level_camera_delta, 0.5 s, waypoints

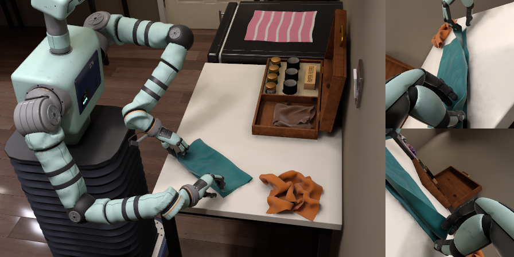R -32 1060 1013, 47 82 33, 58 -57 58, 19, tips 13 23 105, 18 54 105, 4 54 105. L -156 1061 1192, 18 97 14, -94 13 30, 18, tips 13 -23 105, 18 -54 105, 3 -54 105. Base. Camera 1087, -6 62 78, 100 10 0

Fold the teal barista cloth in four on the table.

R501459501479509536505t500498500i500504500m500503500 L501460501490510515506t500502500i500497500m500497500
